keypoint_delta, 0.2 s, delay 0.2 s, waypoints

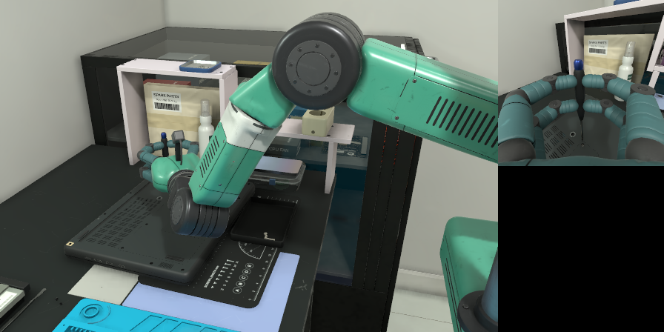R -171 360 809, -37 -1 93, 93 1 37, 5, tips 18 -11 130, 18 9 130, -18 10 129, -18 -12 130. Camera 1280, 0 44 90, 100 0 0

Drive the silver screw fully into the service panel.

R558497554389502376361502393t500510493i500482486m500481486r500521485
